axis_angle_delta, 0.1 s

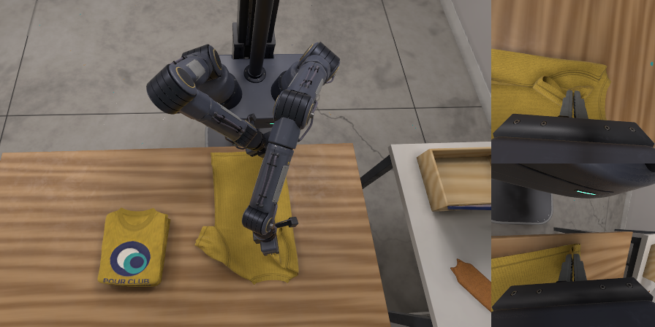R 290 48 840, -8 55 -83, -12 82 56, 3. L 638 17 857, 21 32 -92, 98 0 22, 3. Base. Camera 750 -150 1892, -36 8 -93, 7 100 6

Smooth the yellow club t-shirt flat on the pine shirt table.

right position: 0.0 -0.5 -0.5; rotation: 0.90 0.29 -0.34 1.2; gripper: 0.1
left position: 0.0 -1.2 -1.3; rotation: 0.91 -0.40 0.14 1.8; gripper: 0.1
base: 0.0 0.0 0.0
